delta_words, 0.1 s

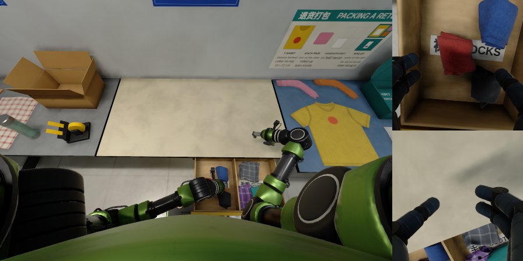R 356 780 360, 0 95 31, 92 12 -38, 44, tips 0 -31 145, 12 30 147, -12 30 146. L 84 854 131, 0 97 23, 100 0 0, 93, tips 0 56 146, 12 -54 146, -12 -54 147. Base. Head 0 62. Camera 1665, 0 88 47, 100 0 0

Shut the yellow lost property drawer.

R close 1t500500500i500500500m500500500 L left 1 up 11 near 7 tipaway 3 open 1t500499500i500500500m500500500 B500500500 E501500
